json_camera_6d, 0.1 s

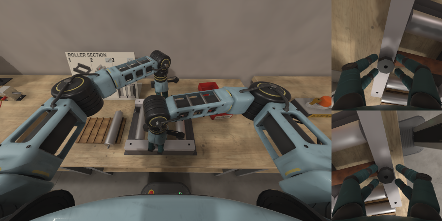R -27 136 471, 0 60 80, -25 77 -59, 36, tips 18 -26 131, 19 26 131, -19 27 131, -19 -26 131. L -24 -68 626, 0 61 79, 23 77 -59, 36, tips 18 26 131, 19 -26 131, -19 -27 131, -19 26 131. Base. Head 0 53. Camera 584, 0 -60 -80
{"right": {"position": [-0.027, 0.136, 0.471], "rotation": [0.969, 0.199, -0.147, -0.247, 0.771, -0.587], "gripper": 0.036, "thumb": [0.018, -0.026, 0.131], "index": [0.019, 0.026, 0.131], "middle": [-0.019, 0.027, 0.131], "ring": [-0.019, -0.026, 0.131]}, "left": {"position": [-0.024, -0.068, 0.626], "rotation": [0.974, -0.179, 0.139, 0.226, 0.774, -0.591], "gripper": 0.036, "thumb": [0.018, 0.026, 0.131], "index": [0.019, -0.026, 0.131], "middle": [-0.019, -0.027, 0.131], "ring": [-0.019, 0.026, 0.131]}, "base": [0.000, 0.000, 0.000], "head": [-0.001, 0.918]}

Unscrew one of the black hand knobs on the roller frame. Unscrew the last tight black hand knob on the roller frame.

{"right": {"position": [-0.026, 0.136, 0.471], "rotation": [0.662, 0.598, -0.452, -0.750, 0.526, -0.402], "gripper": 0.022, "thumb": [0.018, -0.017, 0.131], "index": [0.019, 0.017, 0.131], "middle": [-0.019, 0.017, 0.131], "ring": [-0.019, -0.017, 0.131]}, "left": {"position": [-0.024, -0.067, 0.627], "rotation": [0.932, 0.289, -0.217, -0.361, 0.740, -0.567], "gripper": 0.022, "thumb": [0.018, 0.017, 0.131], "index": [0.019, -0.017, 0.131], "middle": [-0.019, -0.019, 0.131], "ring": [-0.019, 0.017, 0.131]}, "base": [0.000, 0.000, 0.000], "head": [-0.001, 0.918]}
